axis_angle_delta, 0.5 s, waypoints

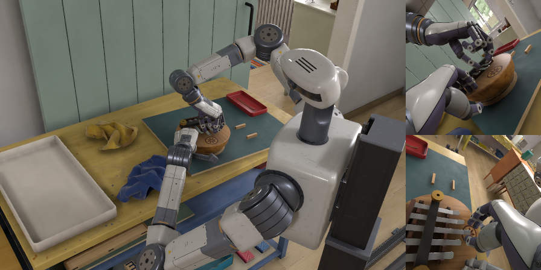R 454 -209 919, 0 0 -100, -83 -55 0, 21, tips 15 29 125, 23 65 125, 6 65 125, -10 40 66, -21 39 60. L 476 -129 878, 24 -54 -81, -32 74 -59, 30, tips 15 -24 124, 21 -69 125, 4 -69 125, -12 -70 122, -27 -72 109. Base. Camera -140 915 1748, 40 -73 -56, -86 -51 4

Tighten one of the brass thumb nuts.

right position: 0.8 -2.3 2.5; rotation: 0.00 0.00 1.00 36.4; gripper: 3.5; thumb: 0.0 -0.7 0.0; index: 0.0 0.7 0.0; middle: 0.0 0.7 0.0; ring: 0.0 0.0 0.0; little: 0.0 0.0 0.0
left position: 0.0 0.0 -0.8; rotation: 0.74 0.68 0.00 1.2; gripper: 2.6; thumb: 0.0 0.0 0.0; index: 0.0 0.0 0.1; middle: 0.0 0.9 -0.2; ring: 0.0 0.0 0.0; little: 0.0 0.0 0.0
base: 0.0 0.0 0.0
